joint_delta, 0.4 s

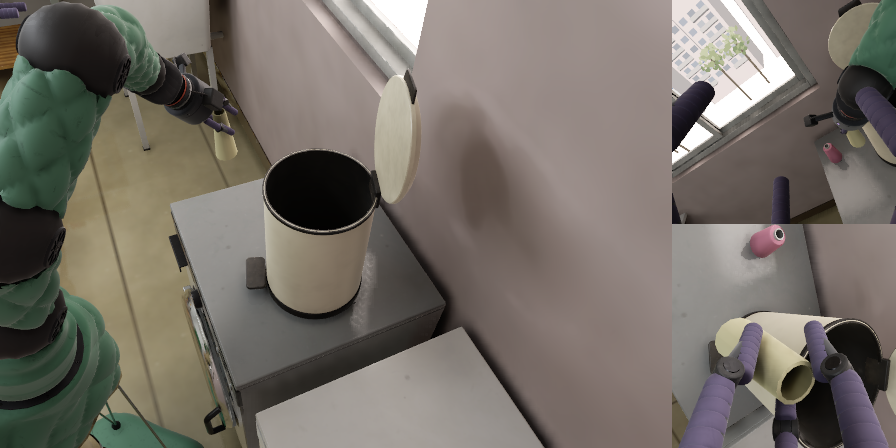R joints -12 4 41 94 95 -38 10, 590 -178 439, 58 -26 -77, 71 -31 64, 36. L joints -6 -36 28 125 94 39 48, 414 47 742, 64 -76 -7, -77 -63 -13, 102. Torso joints 490. Camera -161 -634 1155, 62 16 -77, 34 -94 8

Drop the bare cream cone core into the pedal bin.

R550481434484595386490465 L500501500500500499500500
